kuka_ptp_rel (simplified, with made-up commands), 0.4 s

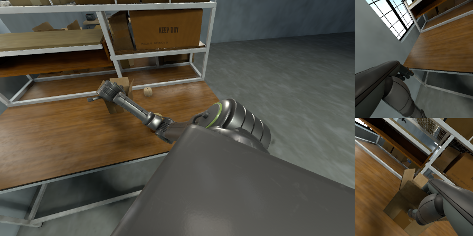R joints 33 23 99 -12 -92 39, 753 -438 225, 20 -17 -96, 75 -60 26, 0, tips 19 47 147, 25 64 149, 5 62 148, -15 59 145, -33 61 130. L joints 42 18 103 15 -105 14, 729 266 267, 0 0 -100, -100 0 0, 114, tips 18 13 147, 25 -124 148, 5 -124 149, -15 -125 145, -33 -123 122. Torso joints 814. Camera 99 -70 744, 35 -60 -72, -86 -50 0

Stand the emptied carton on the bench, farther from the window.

R: PTP_REL {A1 -7.21, A2 7.30, A3 9.80, A4 6.43, A5 -3.35, A6 3.53}
R: GRIP(0.4)
R: SET_thumb({thumb_x -1.4, thumb_y -1.0, thumb_z 0.0})
